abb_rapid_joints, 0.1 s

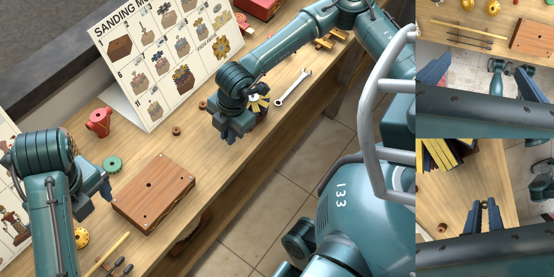R joints 99 27 -106 104 -85 76 -9, 428 -76 50, 0 0 -100, -99 10 0, 12. L joints 111 60 -86 95 103 -111 38, 442 332 254, 0 0 -100, 0 -100 0, 110. Torso joints 254. Base. Camera 93 438 952, 34 -44 -83, -77 -63 2
T_ROB_R: MoveAbsJ [98.8,26.9,-106.3,103.5,-85.1,76.2,-9.1], vmax, fine, tool0;
T_ROB_R: g_MoveTo 12.2;
T_ROB_L: MoveAbsJ [110.8,60.2,-86.2,95.4,103.0,-110.6,37.9], vmax, fine, tool0;
T_ROB_L: g_MoveTo 110.0;
Set_torso [254.5];
Set_base [0.0,0.0,0.0];

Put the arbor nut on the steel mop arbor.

T_ROB_R: MoveAbsJ [104.1,28.9,-103.8,104.1,-79.7,80.4,-14.2], vmax, fine, tool0;
T_ROB_R: g_MoveTo 2.2;
T_ROB_L: MoveAbsJ [110.8,60.2,-86.2,95.5,103.0,-110.5,38.0], vmax, fine, tool0;
Set_torso [255.5];
Set_base [-0.2,0.0,0.0];
